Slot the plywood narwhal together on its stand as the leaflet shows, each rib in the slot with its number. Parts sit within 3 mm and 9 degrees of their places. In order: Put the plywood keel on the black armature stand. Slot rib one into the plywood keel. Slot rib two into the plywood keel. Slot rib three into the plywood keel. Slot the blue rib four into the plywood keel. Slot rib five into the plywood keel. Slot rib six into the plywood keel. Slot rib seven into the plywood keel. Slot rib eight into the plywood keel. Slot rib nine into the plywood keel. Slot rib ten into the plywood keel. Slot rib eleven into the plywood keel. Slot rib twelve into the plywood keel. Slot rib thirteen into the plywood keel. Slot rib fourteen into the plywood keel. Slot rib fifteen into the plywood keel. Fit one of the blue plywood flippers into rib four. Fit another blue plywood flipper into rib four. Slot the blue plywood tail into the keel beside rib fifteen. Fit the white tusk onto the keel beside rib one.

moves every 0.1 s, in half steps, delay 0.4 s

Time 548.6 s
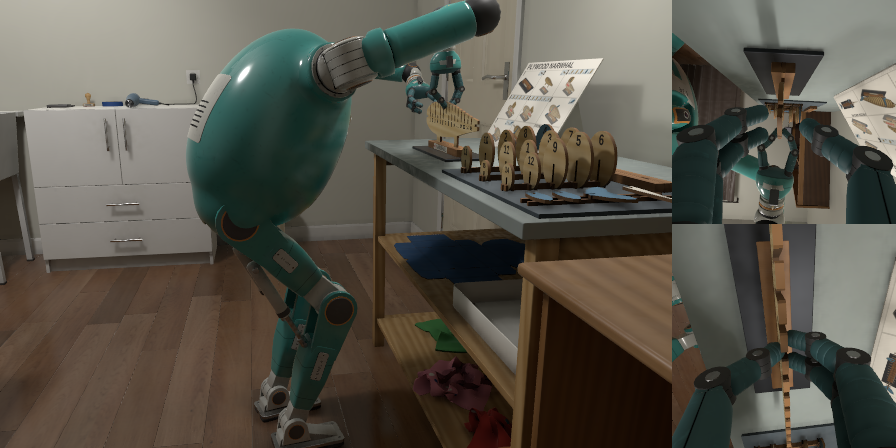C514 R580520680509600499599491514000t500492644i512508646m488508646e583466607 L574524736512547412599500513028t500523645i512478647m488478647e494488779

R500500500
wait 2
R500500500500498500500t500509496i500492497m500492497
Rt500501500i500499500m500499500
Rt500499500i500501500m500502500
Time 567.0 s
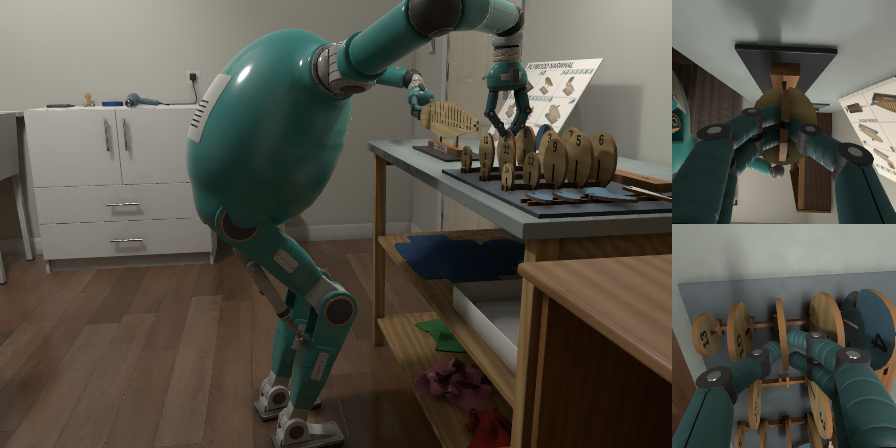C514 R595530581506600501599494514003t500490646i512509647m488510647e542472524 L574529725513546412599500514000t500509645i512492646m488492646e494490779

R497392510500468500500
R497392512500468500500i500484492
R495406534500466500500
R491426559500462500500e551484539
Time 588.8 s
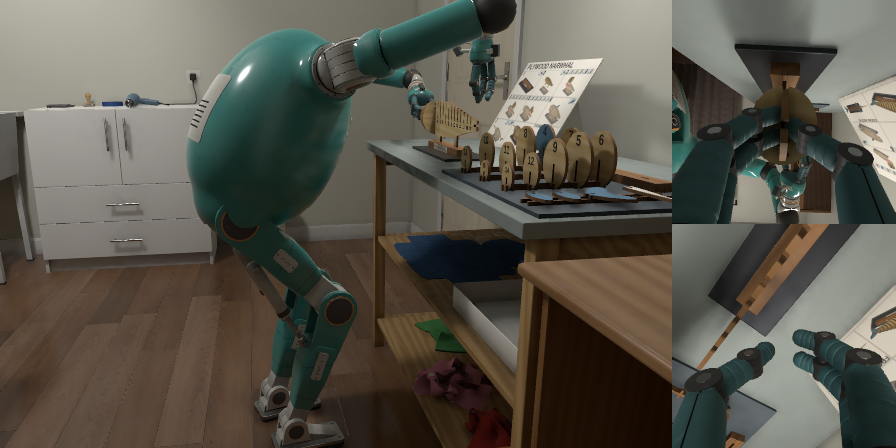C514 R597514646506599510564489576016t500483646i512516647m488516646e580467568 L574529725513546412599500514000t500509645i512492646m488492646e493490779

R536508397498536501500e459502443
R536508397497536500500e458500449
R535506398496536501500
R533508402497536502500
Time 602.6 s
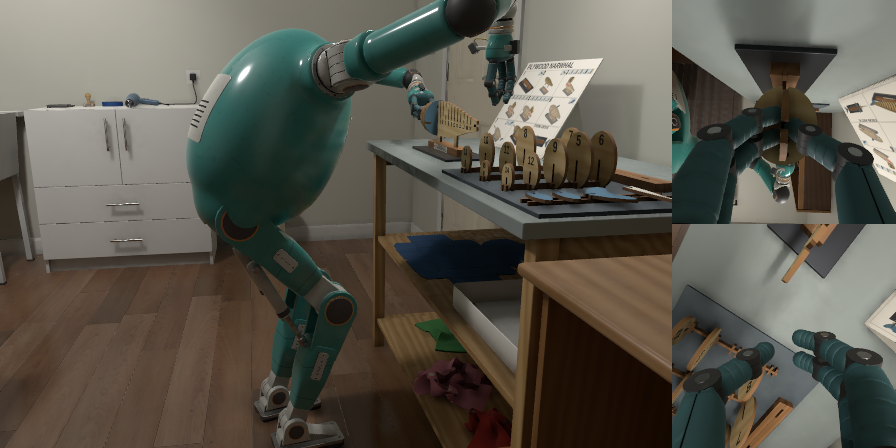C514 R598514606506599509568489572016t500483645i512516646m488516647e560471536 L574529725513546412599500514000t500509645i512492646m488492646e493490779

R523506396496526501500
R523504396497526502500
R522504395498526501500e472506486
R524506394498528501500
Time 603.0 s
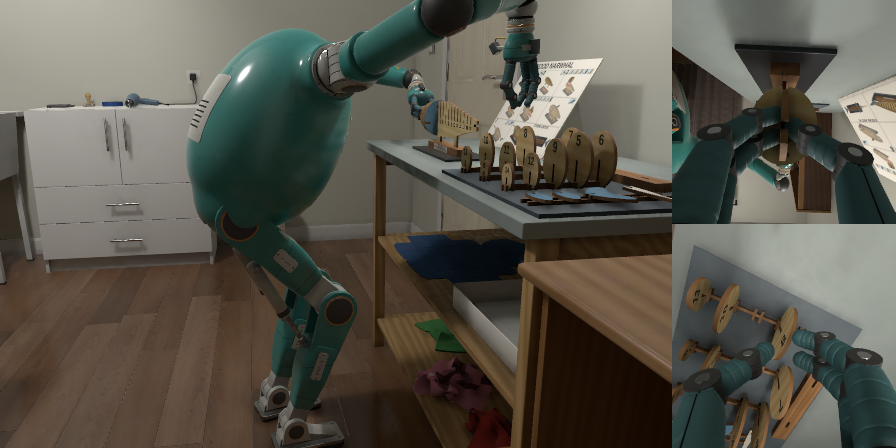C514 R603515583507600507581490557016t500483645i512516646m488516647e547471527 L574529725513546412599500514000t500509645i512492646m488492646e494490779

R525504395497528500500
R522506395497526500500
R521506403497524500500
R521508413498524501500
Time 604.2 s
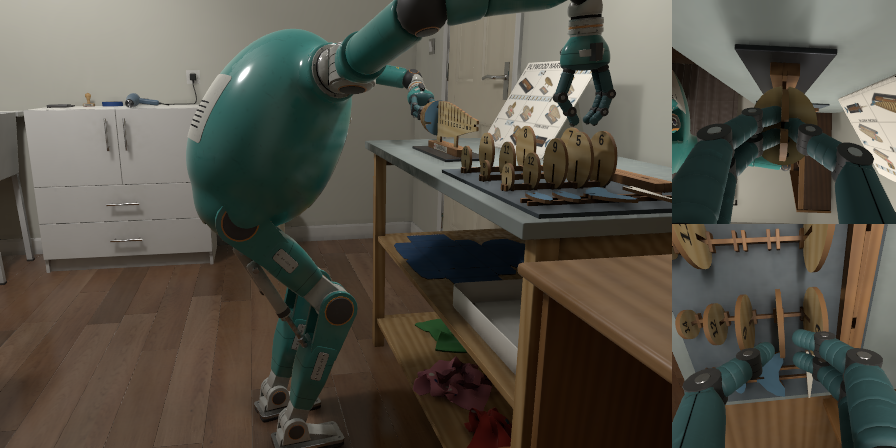C514 R614520528506600501599494514016t500483645i512516646m488516647e537471522 L574529725513546412599500514000t500509645i512492646m488492646e493490779

R498516504
R495530506t500503500i500498501m500498500
R495530504t500503499i500498500m500497499
R498522501t500503500i500498500m500496500
R500514500t500504500i500495500m500495500
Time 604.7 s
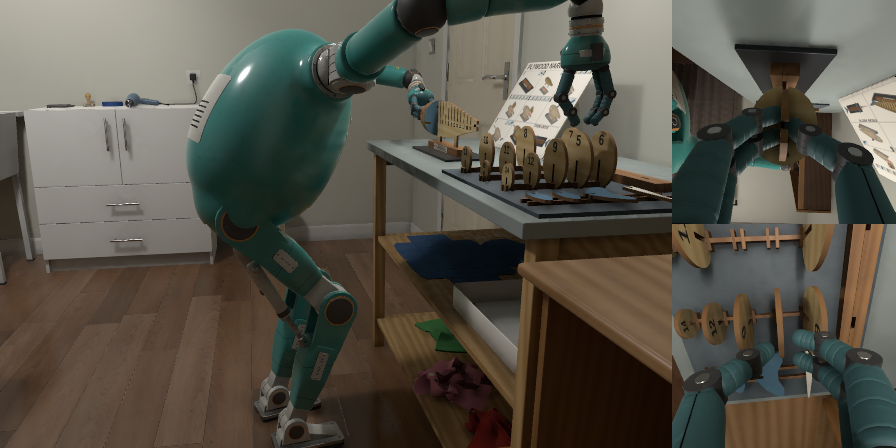C514 R615521528507600501599493514016t500483645i512516646m488516647e537471522 L574529725513546412599500514000t500509645i512492646m488492646e494490779

R500506500m500495500
R500502500t500504500i500495500m500495500
Rt500504500i500495500m500495500
Rt500499500i500495500m500495500
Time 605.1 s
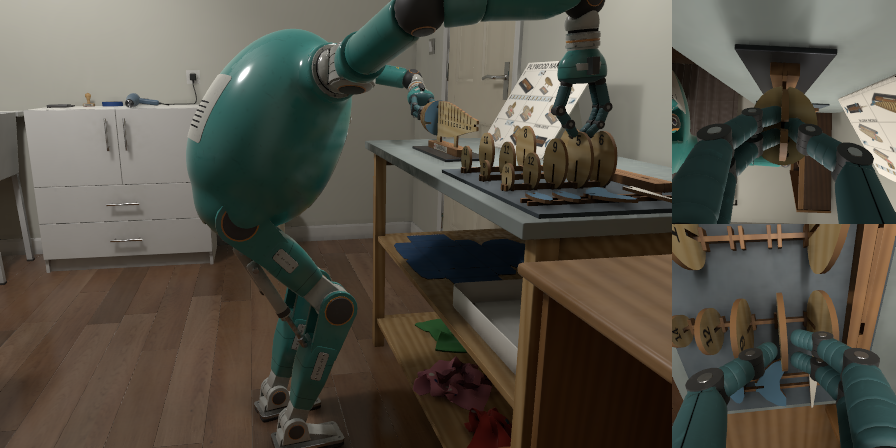C514 R614527529506600501599494514010t500486645i512513646m488512647e536471521 L574529725513546412599500514000t500509645i512492646m488492646e494490779

Rt500504498i500497498m500496498
Rt500513494i500491495m500491495
Rt500521489i500487493m500486492
Rt500522489i500485493m500485492
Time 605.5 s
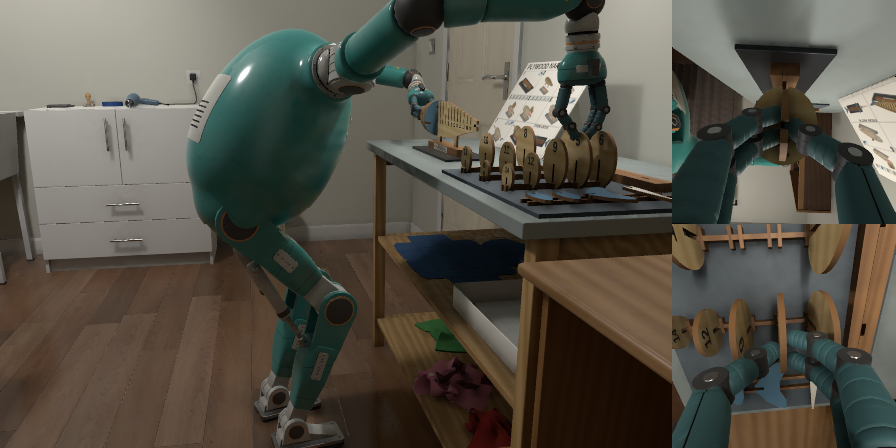C514 R614527529506600501599494514003t500489646i512509647m488509647e536471521 L574529725513546412599500514000t500509645i512492646m488492646e494490779

Rm500484492e498486504
hold
Re499482506
hold
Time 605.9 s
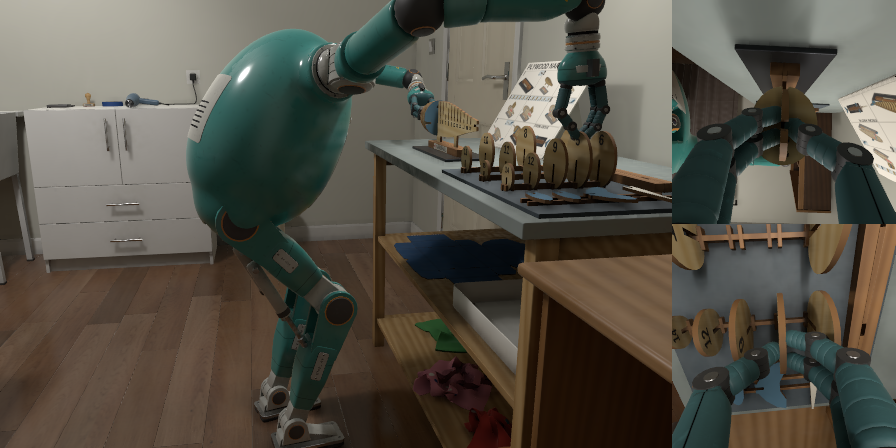C514 R614527529506600501599494514000t500490645i512508646m488507646e536471521 L574529725513546412599500514000t500509645i512492646m488492646e494490779

Re499482508
hold
Re501482509
Re500478510
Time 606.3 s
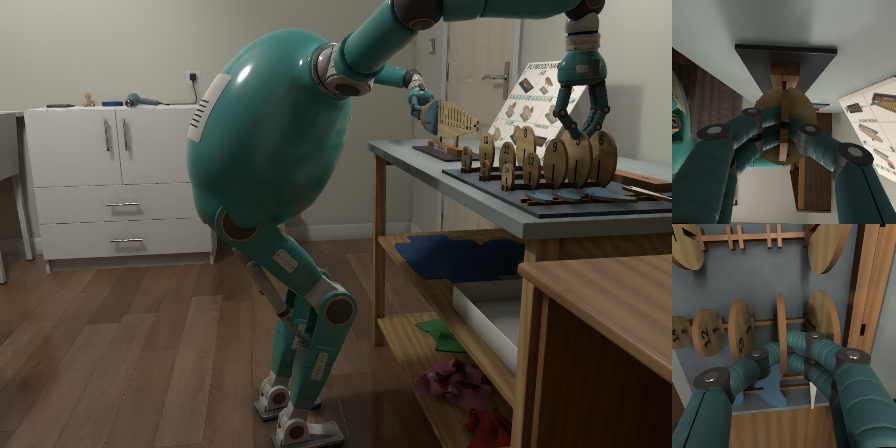C514 R614527529506600501599494514000t500490645i512508646m488507646e535469522 L574529725513546412599500514000t500509645i512492646m488492646e494490779

R500500500e500480510
Re500482510
Re501480512
Re502478513
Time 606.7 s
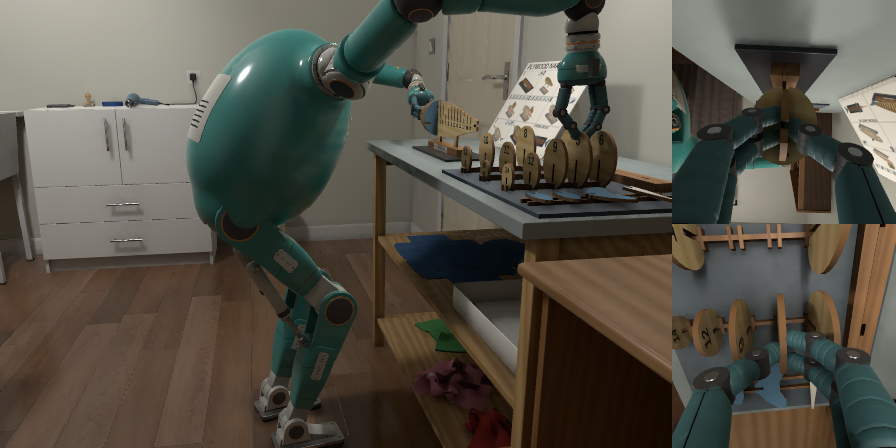C514 R614527529506600501599494514000t500490645i512508646m488507646e535465524 L574529725513546412599499514000t500509645i512492646m488492646e494490779

Re502476516
R500490500
R500474500500498500500
R500448503500494500500
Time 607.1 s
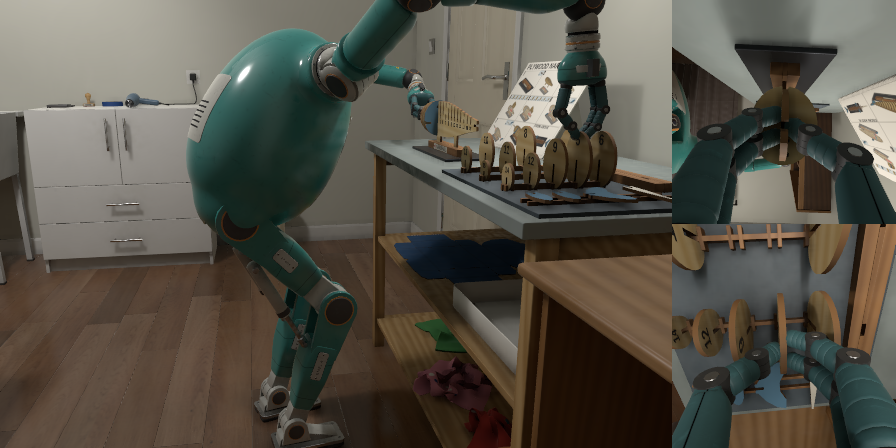C514 R614527529506600501599494514000t500490645i512508646m488507646e536460527 L574529725513546412599500514000t500509645i512492646m488492646e494490779

R498420504500484500500e495486506
R499398506500478500500
R498392507500474500500
R494400519500472500500
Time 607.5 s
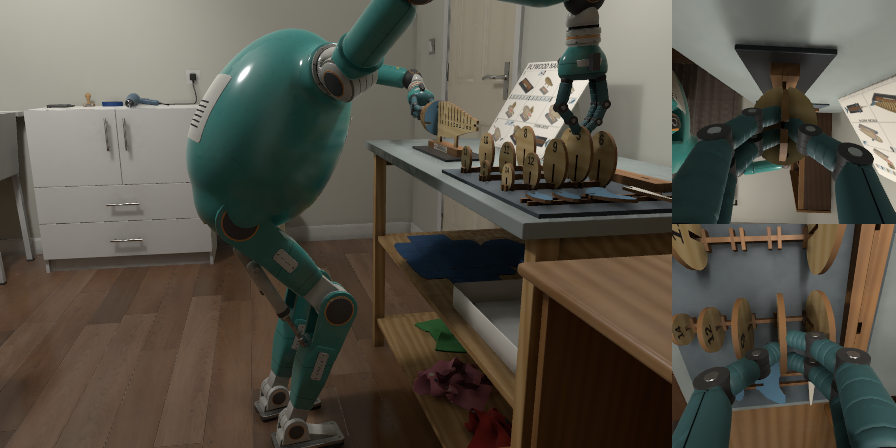C514 R614523529506600501599494515000t500490645i512508646m488507646e536457528 L574529725513546412599500514000t500509645i512492646m488492646e494490779

R489410545500470500500
R483434572500470500500
R478466593498470501500e497486510
R477488604500472500500e497486510
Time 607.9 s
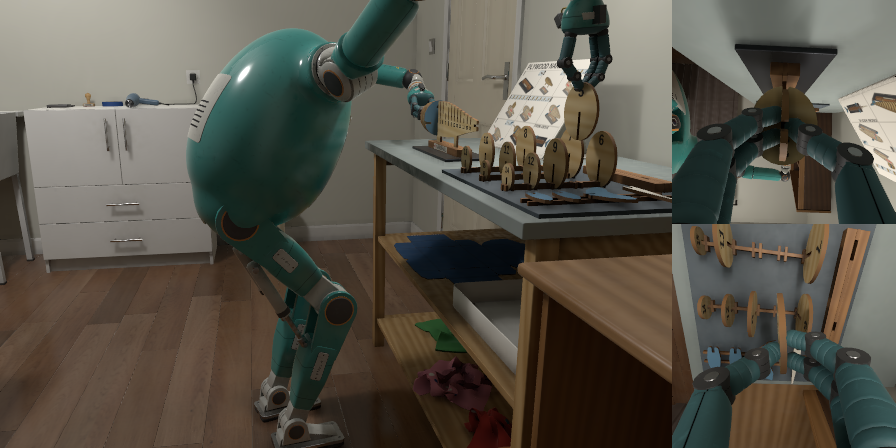C514 R613499531506600503594493534000t500490645i512508646m488507646e536456530 L574529725513546412599500514000t500509645i512492646m488492646e494490779

R476496609500474500500e499490508
R476498609500476500500e507490512
R476498609500476500500e510484517
R476498609503474500500e512478526
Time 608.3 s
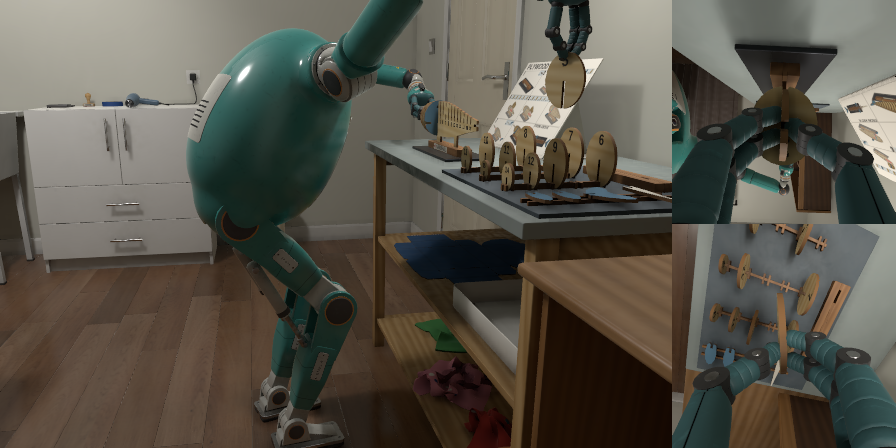C514 R610490547506600503585494552000t500490645i512508646m488507646e537454531 L574529725513546412599500514000t500509645i512492646m488492646e494490779

R477498608503474500500e514474532
R477498608503474500500
R476498609502474499500e513468545
R476498609502474499500e523478545
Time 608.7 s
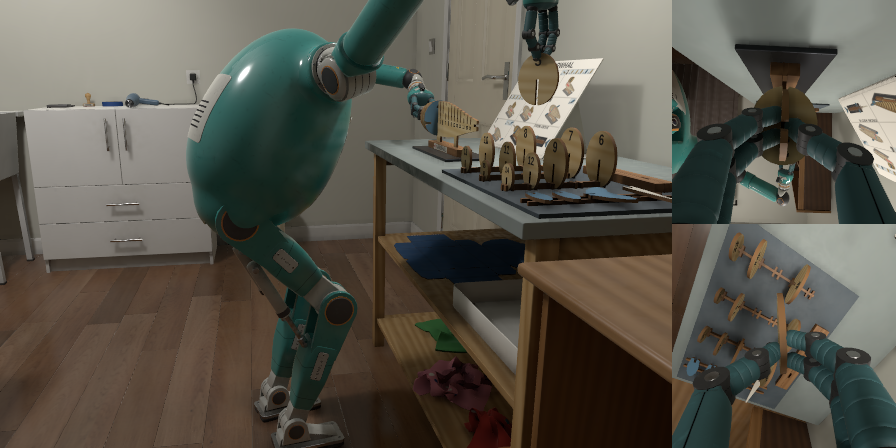C514 R605489571505600503574494567000t500490645i512508646m488507646e537451534 L574529725513546412599500514000t500509645i512492646m488492646e494490779

R476496609501474502500e531486546
R476496609503474500500e535490548
R476498609503474500500e536492553
R476498609502474499500e536494560
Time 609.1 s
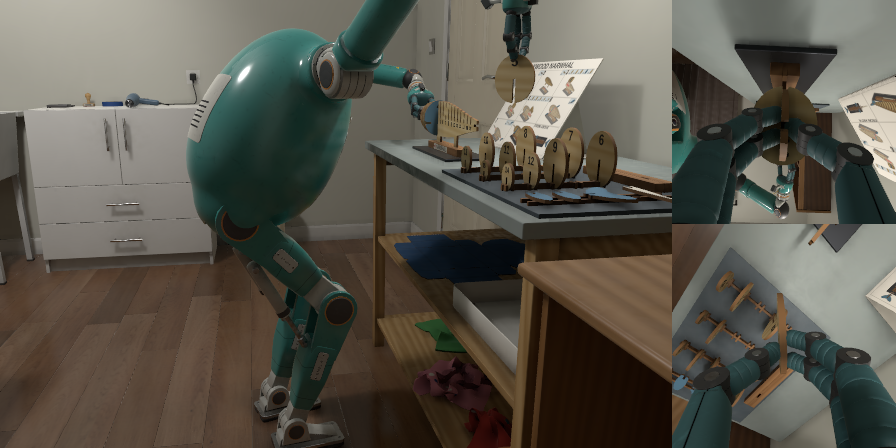C514 R599489597505600504557494582000t500490645i512508646m488507646e541443545 L574529725513546412599500514000t500509645i512492646m488492646e494490779

R477498608502474499500e537496564
R480498594503478500500e534500560
R486498565501484502500e525504541
R491498541503490500500e522510526
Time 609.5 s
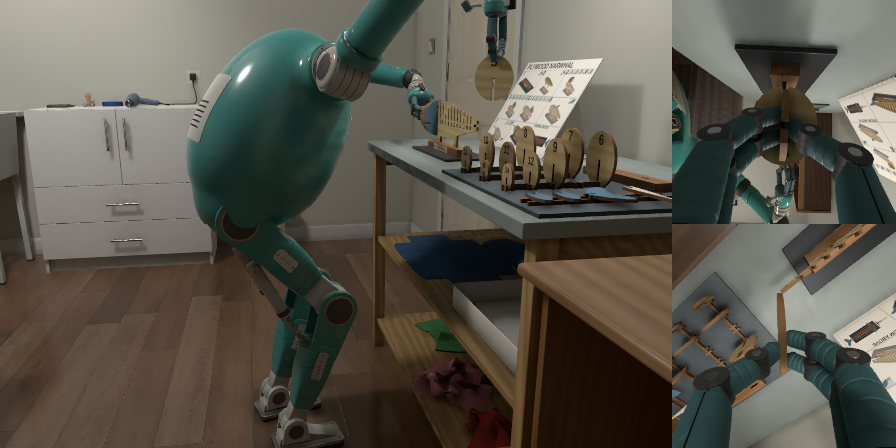C514 R594489618503600505542494590000t500490645i512508646m488507646e547441554 L574529725513546412599500514000t500509645i512492646m488492646e494490779

R492498536502492499500e527520520
R492498533500492500500e541536519
R494500529500492500500e553554518
R497500517e548558512
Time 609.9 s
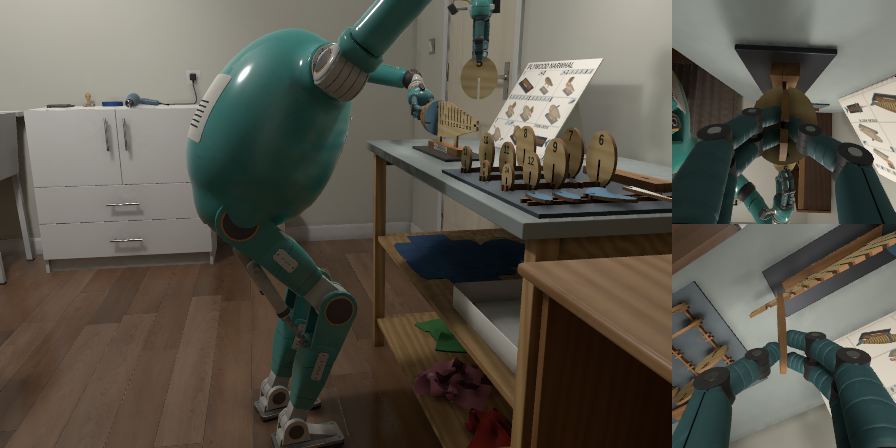C514 R590488636502600506528494596000t500490645i512508646m488507646e555441567 L574529725513546412599500514000t500509645i512492646m488492646e494490779

Re528536504
hold
hold
R500500500
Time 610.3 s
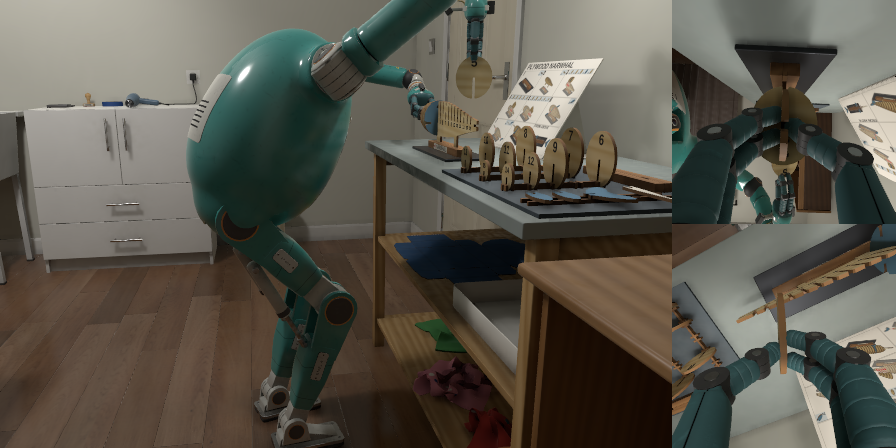C514 R589488642502600506523494597000t500490645i512508646m488507646e562448571 L574529725513546412599500514000t500509645i512492646m488492646e494490779

R500498500 L500502500
R500492500
R500488500e496488498 L500500500e500494500
R500492500e500494497 L500498500
R502498499
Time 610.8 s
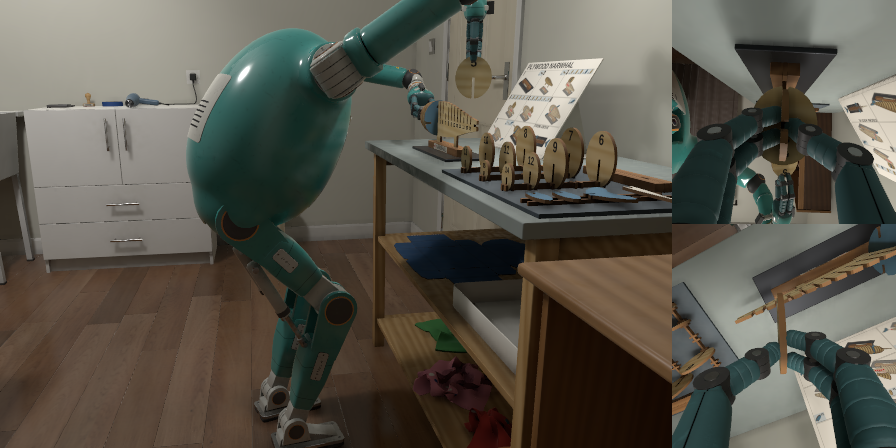C514 R589488642502600506523494597000t500490645i512508646m488507646e566453571 L574529725513546412599500514000t500509645i512492646m488492646e494490779

R502502499501502502500
hold
L500500500
hold
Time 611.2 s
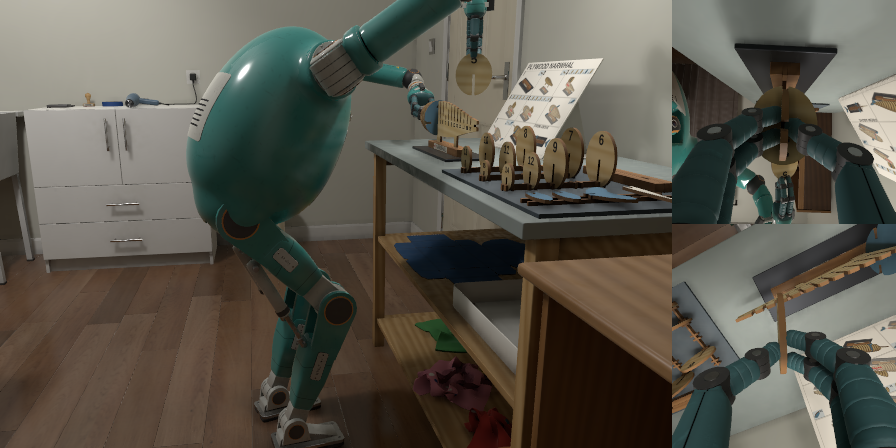C514 R589486642502600506523493597000t500490645i512508646m488507646e566452571 L574529725513546412599499514000t500509645i512492646m488492646e494489779

R498500494
R497500480
R496500461
R492500434
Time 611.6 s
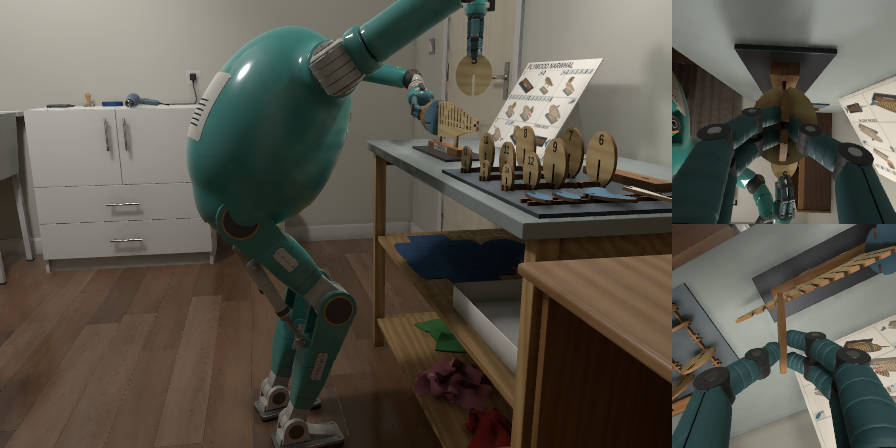C514 R589486642502600507524493597000t500490645i512508646m488507646e566452571 L574529725513546412599499514000t500509645i512492646m488492646e494489779

R489500414
R489498407
R488498405
R488500405
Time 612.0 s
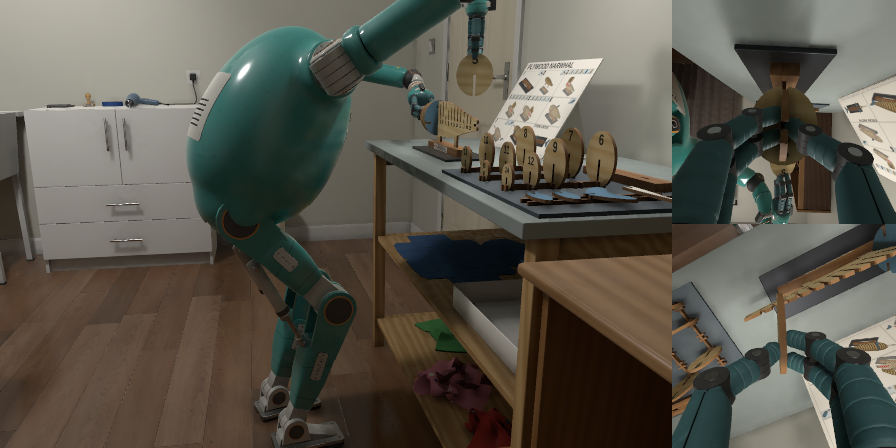C514 R588486636502600507524493597000t500490645i512508646m488507646e565452567 L574529725513546412599500514000t500509645i512492646m488492646e494489779

R488500409
R491500420
R493500436499500498500
R494500455
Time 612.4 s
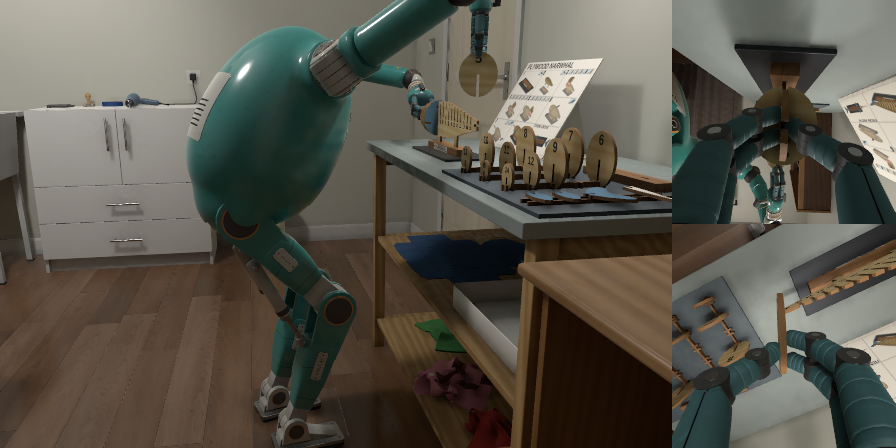C514 R585486613502600507524492597000t500490645i512508646m488507646e557457546 L574529725513546412599500514000t500509645i512492646m488492646e494489779

R497498475
R500500490498500501500
hold
hold
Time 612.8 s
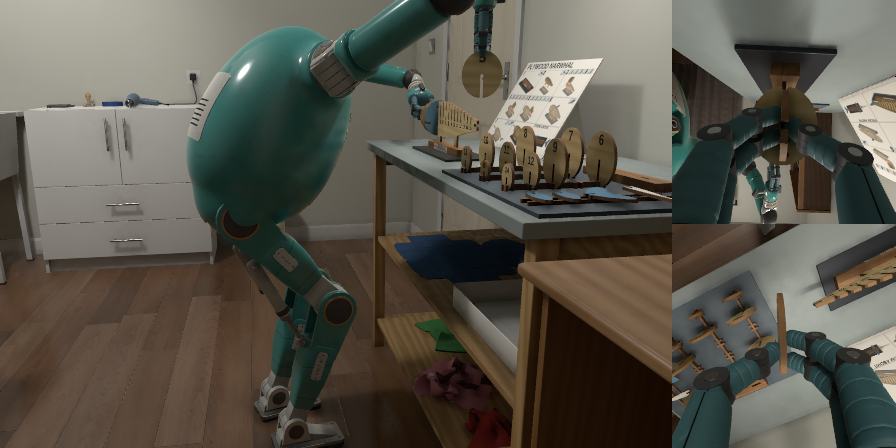C514 R584486600503600507524492597000t500490645i512508646m488507646e552461537 L574529725513546412599500514000t500509645i512492646m488492646e494489779

hold
L500502500
R500502500e502498499 Le500496500
Re496490495 L500502500e500490497
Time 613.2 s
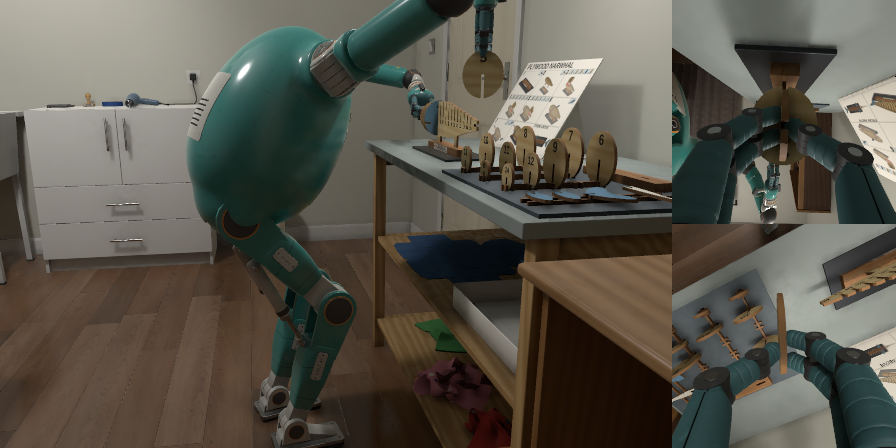C514 R583486598502600507524493597000t500490645i512508646m488507646e551462535 L574529725513546412599500514000t500509645i512492646m488492646e494489779

Re491478491 Le502486496
Re489470491 Le504482495
Re487466489 Le504480492
R500500500e489466491 Le504480492
Re488470494 Le504482492
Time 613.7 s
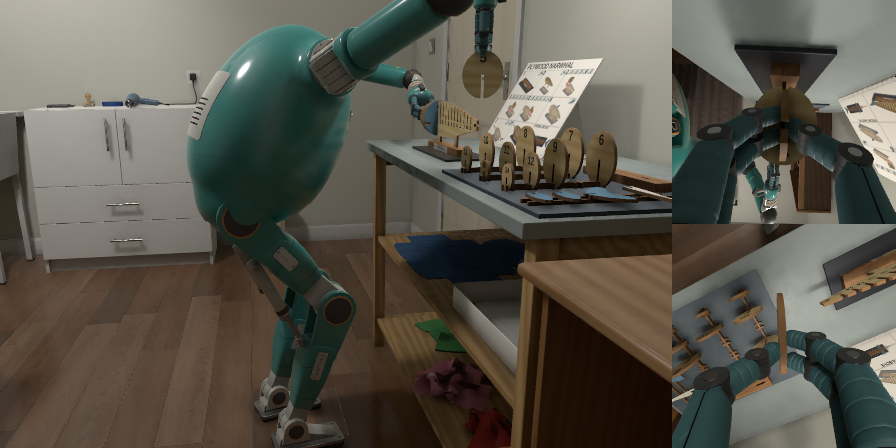C514 R583487598502600507524493597000t500490645i512508646m488507646e550460534 L574529725513546412599499514000t500509645i512492646m488492646e494487778

R500500500e491476494 L500500500e501486494
Re495486496 Le500492497
hold
hold
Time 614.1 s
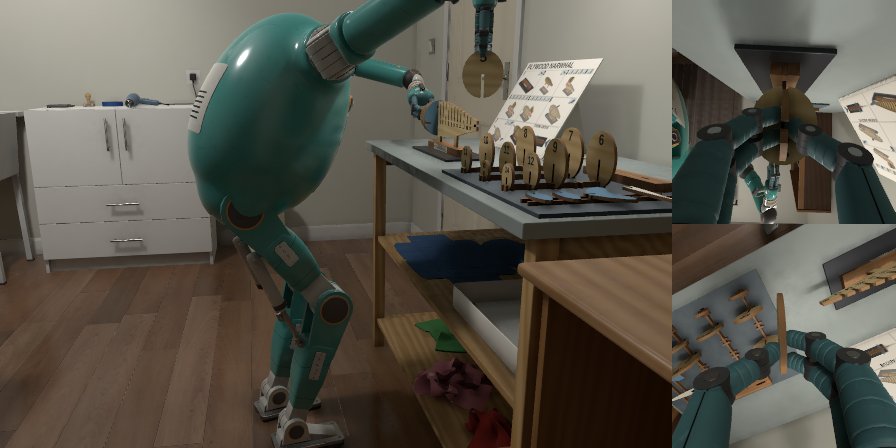C514 R583486598502600507524493597000t500490645i512508646m488507646e548453532 L574529725513546412599499514000t500509645i512492646m488492646e495483777

Li500516492m500516492
hold
hold
hold
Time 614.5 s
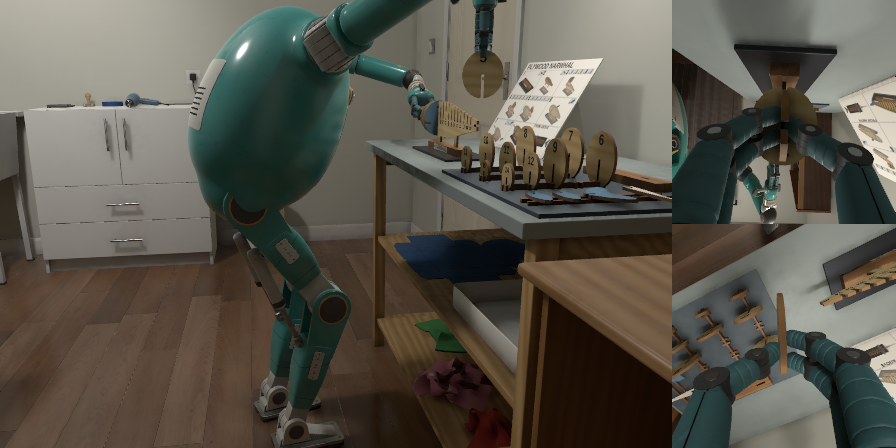C514 R583487598502600507524493597000t500490645i512508646m488507646e547451532 L574529725513546412599499514000t500509645i512492646m488492646e495482776

hold
Re494492499
hold
Re493488500
hold
Re493490500
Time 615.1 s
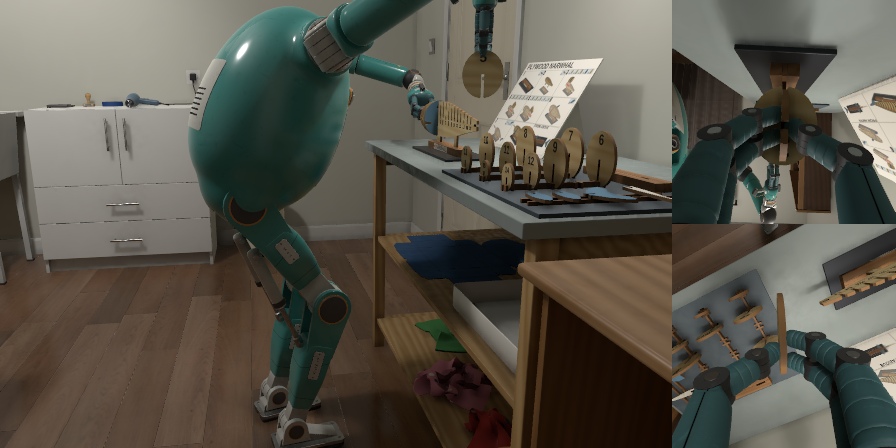C514 R583486598502600507524493597000t500490645i512508646m488507646e547451532 L574529725513547412599499514000t500509645i512492646m488492646e495482776

hold
Re493490500
hold
Re491486501
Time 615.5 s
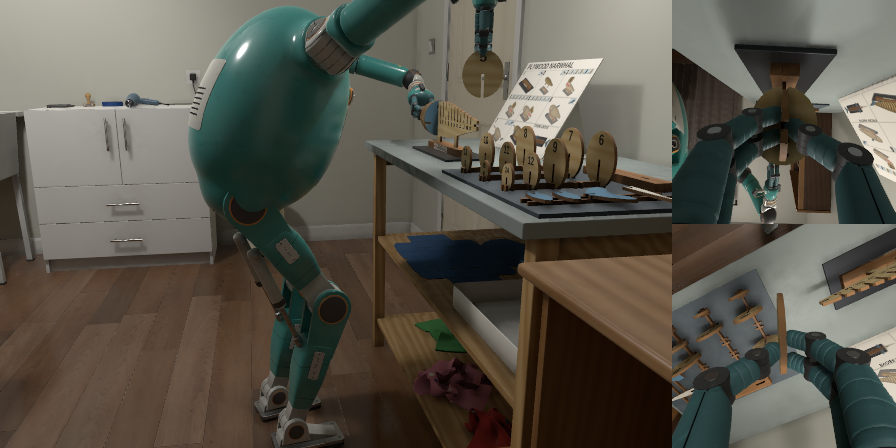C514 R583486598502600507524493597000t500490645i512508646m488507646e546449532 L574529725513547412599499514000t500509645i512492646m488492646e495482776

Re490482503
Re487482502
Re488482504
Re488480504
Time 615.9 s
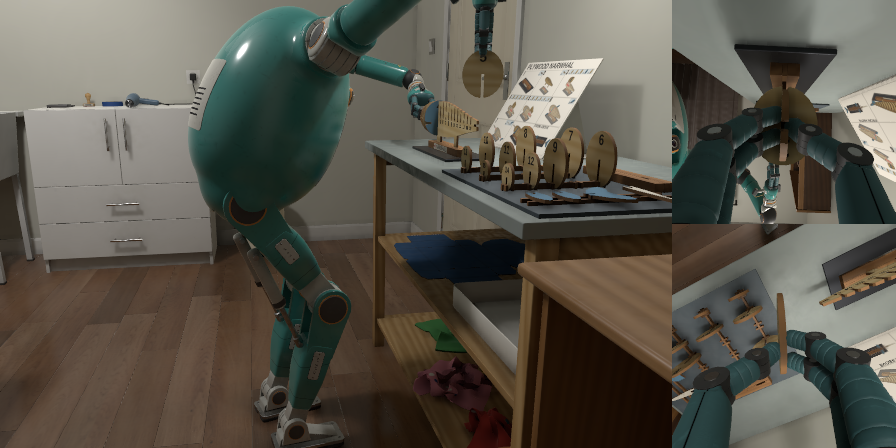C514 R583486598502600507524493597000t500490645i512508646m488507646e545447532 L574529725513547412599499514000t500509645i512492646m488492646e495482776

Re486478505
Re483474507
Re478470511
Re475466513
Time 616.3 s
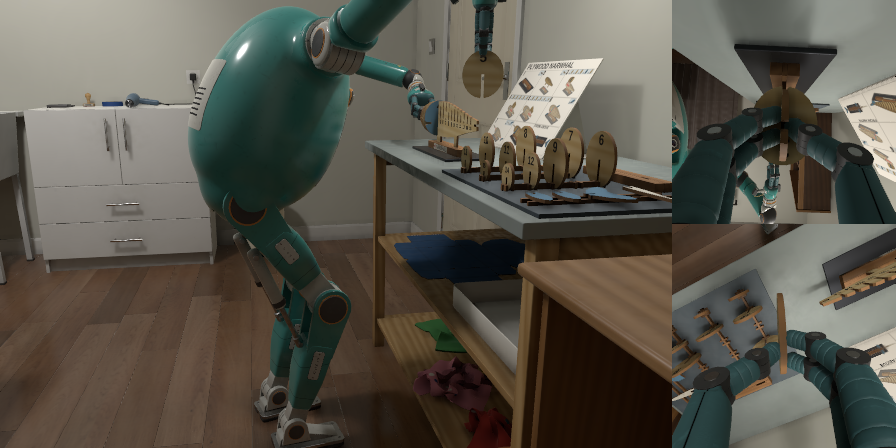C514 R583486598502600507524493597000t500490645i512508646m488507646e541442533 L574529725513547412599499514000t500509645i512492646m488492646e495482776

Re473462517
Re468458521
R495500489e472480503
R484504472502500499500e482522469
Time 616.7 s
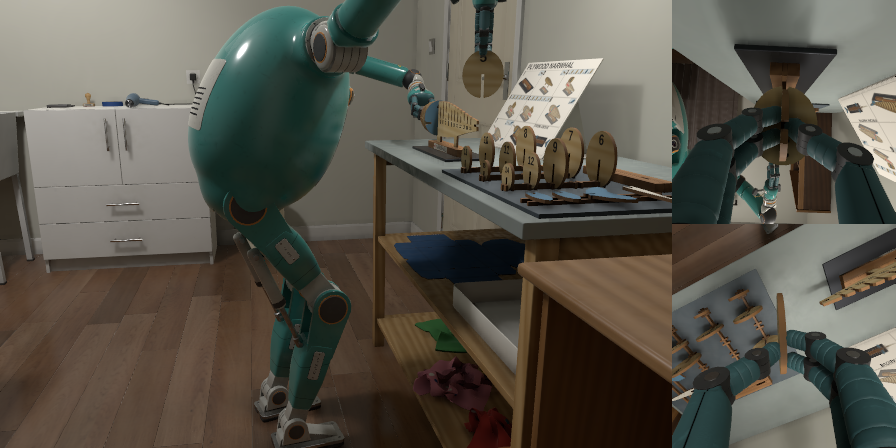C514 R583486598502600507524493597000t500490645i512508646m488507646e537436535 L574529725513547412599500514000t500509645i512492646m488492646e495482776

R479506458504500499500e479540451
R477508455506500501500e463524460
R474506454504500499500e442502475
R471506454504500499500e433492482
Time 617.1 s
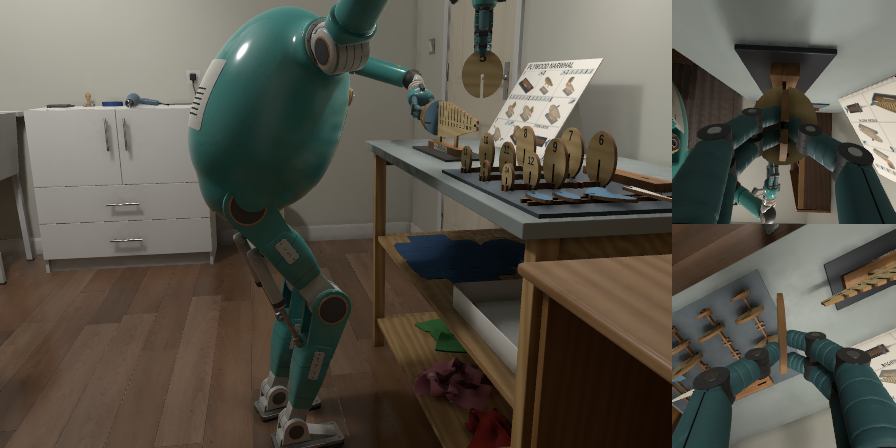C514 R582487595502600507524492597000t500490645i512508646m488507646e531433534 L574529725513546412599499514000t500509645i512492646m488492646e495482776

R466510443507500500500e415490485
R456514426510500500500e395502482 L500500500
R457514457510498500500e437532472
R474506529503492500500e526552468
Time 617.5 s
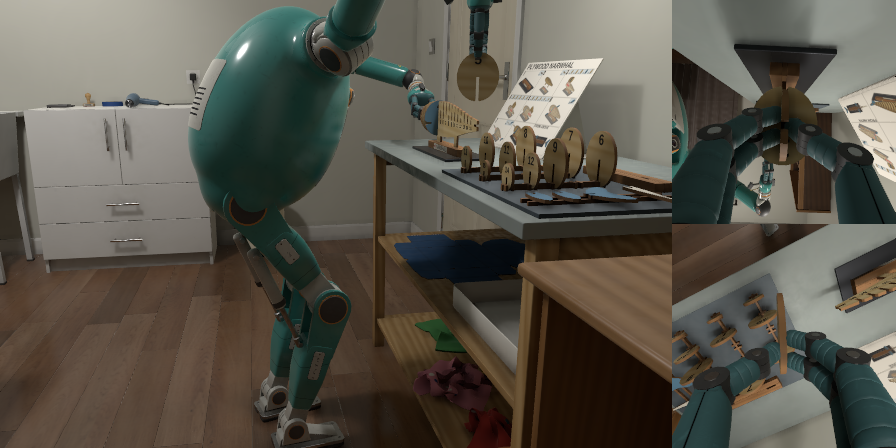C514 R577488587503599511524488596000t500490645i512508646m488507646e524436528 L574529725513546412599500514000t500509645i512492646m488492646e495482776

R497500584498488501500e603550482
R508498606496488501500e644548504
R509496605496490501500 L500500500
R508498593498492501500
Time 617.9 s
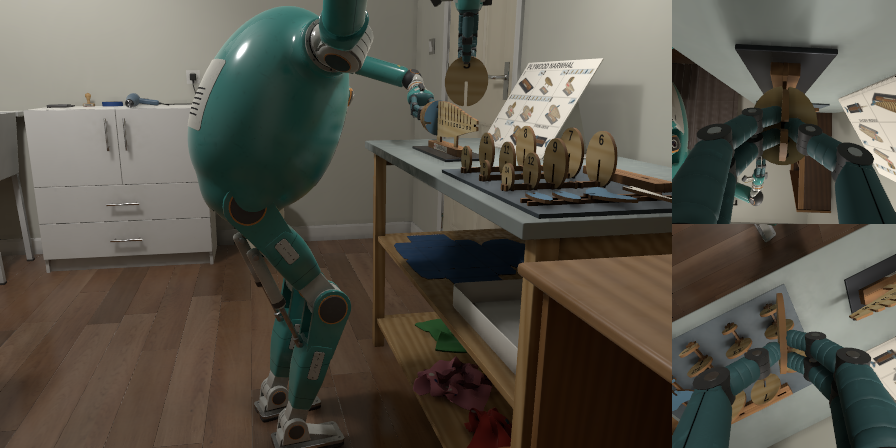C514 R568490580503598518521482596000t500490645i512508646m488507646e509441522 L574529725513547413599499514000t500509645i512492646m488492646e495482776

R509496587500494500500e660584564
R511496596498492501500e648564595
R510494609497490500500e629538616
R510496612497490500500e601518622
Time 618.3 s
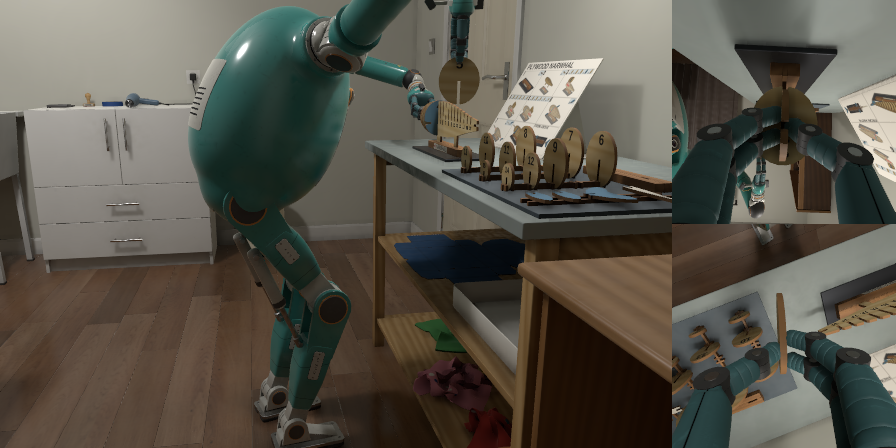C514 R570490601501599515513485598000t500490645i512508646m488507646e543455526 L574529725513547412599499514000t500509645i512492646m488492646e495482776

R510496612497490500500e580506623
R509496610497490500500
R509494610497488500500
R511496611497488500500e530484609
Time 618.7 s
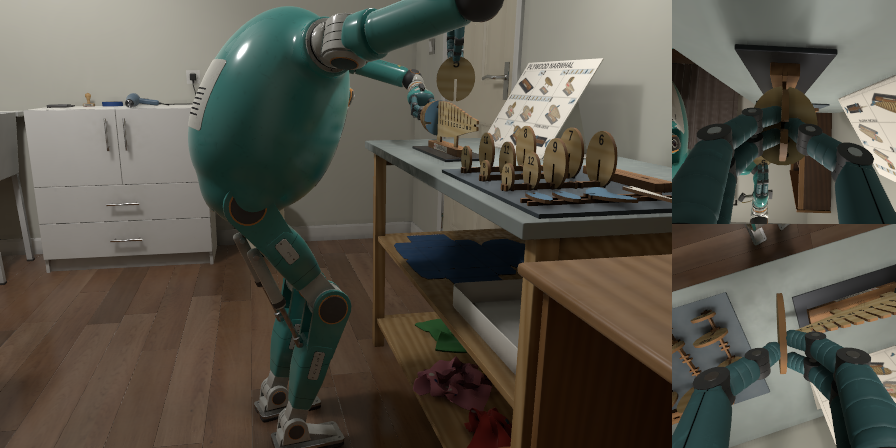C514 R572489620501599514507486599000t500490645i512508646m488507646e566464542 L574529725513547412599499514000t500509645i512492646m488492646e495482776

R511496611499490498500e514462597
R509494610499490498500e502448590
R509494610499490498500e492444590 Le500498500
R511494611499490498500e487454594
